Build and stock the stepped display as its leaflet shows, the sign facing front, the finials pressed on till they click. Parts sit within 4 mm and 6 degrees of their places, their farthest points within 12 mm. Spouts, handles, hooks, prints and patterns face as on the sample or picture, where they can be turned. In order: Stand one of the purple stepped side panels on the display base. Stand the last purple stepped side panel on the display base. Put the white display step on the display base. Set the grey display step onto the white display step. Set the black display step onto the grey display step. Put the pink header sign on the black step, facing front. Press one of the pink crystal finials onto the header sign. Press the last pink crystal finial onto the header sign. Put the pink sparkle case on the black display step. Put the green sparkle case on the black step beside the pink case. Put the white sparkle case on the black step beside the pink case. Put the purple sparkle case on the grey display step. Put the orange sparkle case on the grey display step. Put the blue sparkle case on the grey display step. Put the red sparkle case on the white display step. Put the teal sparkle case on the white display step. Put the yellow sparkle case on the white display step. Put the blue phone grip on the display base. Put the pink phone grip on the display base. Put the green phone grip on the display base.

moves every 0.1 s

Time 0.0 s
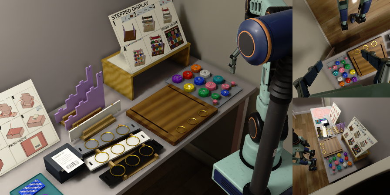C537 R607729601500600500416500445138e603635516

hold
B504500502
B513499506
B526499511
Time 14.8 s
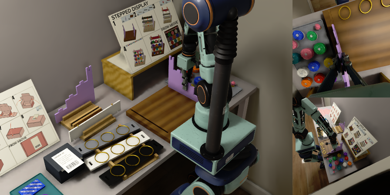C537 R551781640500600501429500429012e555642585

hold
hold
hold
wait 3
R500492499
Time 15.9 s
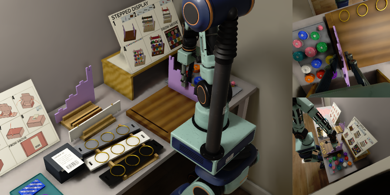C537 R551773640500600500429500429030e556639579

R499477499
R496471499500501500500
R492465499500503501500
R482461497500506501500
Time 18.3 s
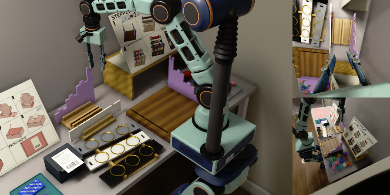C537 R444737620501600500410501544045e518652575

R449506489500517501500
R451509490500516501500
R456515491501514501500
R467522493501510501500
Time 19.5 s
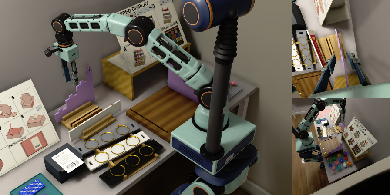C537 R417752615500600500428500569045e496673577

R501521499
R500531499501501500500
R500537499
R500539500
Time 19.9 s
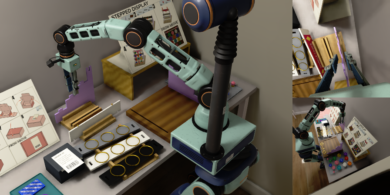C537 R417767614500600501428500570028e494675577

R500535501
R501528500
R500519500
R500509500
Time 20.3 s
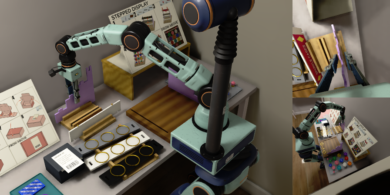C537 R417778614500600501428500570028e492679577

hold
hold
hold
R500500500500500500472
hold
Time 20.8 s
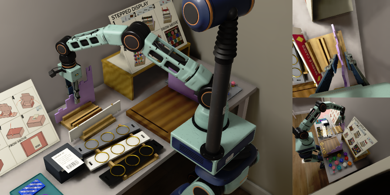C537 R417778614500600501428500570028e492679577

hold
hold
hold
hold
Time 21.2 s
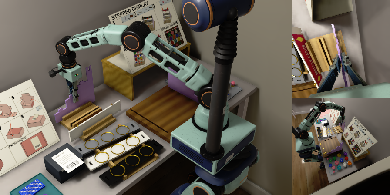C537 R417778614500600501428500570006e492679577

hold
hold
hold
hold
R500492500
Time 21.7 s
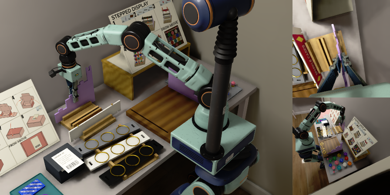C537 R417778614500600501428500570006e492679577

R500484500
R500477500500499500500
R502475499500498500500
R507475498500494500500
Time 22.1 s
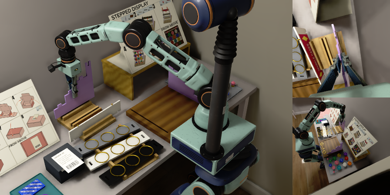C537 R417770614500600500427500569006e494676577

R513479496501490499500
R517480495501487499500
R519481494500485499500
R521482494500483499500
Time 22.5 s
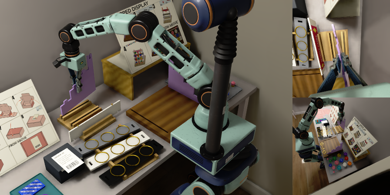C537 R423762612500600501417499556006e501666575

R521485494501483499500
R521487494501483500500
R522488493501482500500
R522490494501482499500
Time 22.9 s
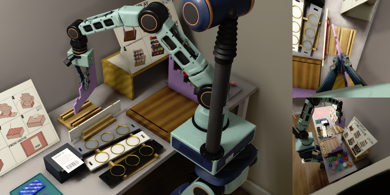C537 R433755609499600503404499529006e510657573

R521492493500483499500
R521494494500483499500
R522495495501483499500
R521496494501483500500
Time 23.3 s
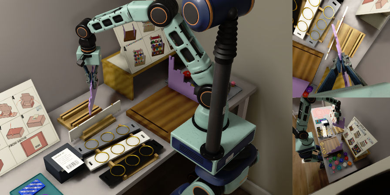C537 R442753606499600503400499503006e518650571

R521498493501482500500
R521500494501483500500
R520501494501484499500
R518501494500485499500
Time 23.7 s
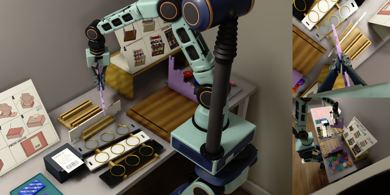C537 R451753603498600505403499477006e526645569

R515502495500487500500
R512502497501491500500
R508501498501494500500
R504500498500497500500
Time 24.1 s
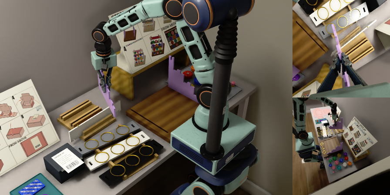C537 R456754601497600505407500462006e530643568

hold
R500499500
hold
hold
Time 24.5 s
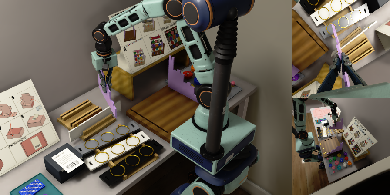C537 R457754601498600504408500462006e530643568

hold
B497498500
B489492500
B478484500
B468477500
